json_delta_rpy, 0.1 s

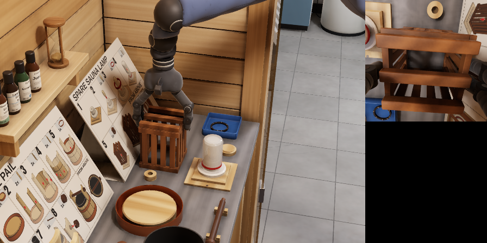R 924 -161 140, 0 0 -100, 98 22 0, 118, tips 0 -72 177, 15 69 178, -15 69 178. Base. Camera 219 1205 1062, 36 -78 -52, -90 -43 2

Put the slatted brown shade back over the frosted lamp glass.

{"arm": {"grip": 0.66, "thumb": {"thumb_x": 0.0, "thumb_y": 8.6, "thumb_z": -0.1}, "index": {"index_x": 0.0, "index_y": -7.5, "index_z": 0.8}, "middle": {"middle_x": 0.0, "middle_y": -7.2, "middle_z": 0.7}}}
